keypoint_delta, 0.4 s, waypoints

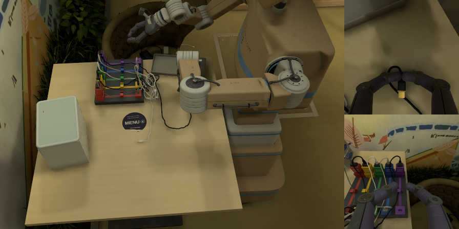R -165 943 1059, -81 59 -2, -3 0 100, 14, tips 0 -15 146, 0 15 147. L 94 1122 875, 10 97 22, 91 1 -42, 0, tips 0 8 130, 0 -7 131. Base. Camera 1124, 1 82 57, 100 -1 0

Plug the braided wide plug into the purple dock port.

R500500500500500504500500495t500500500i500500500 L510501495496500502494501497t500491494i500515490 B500500500
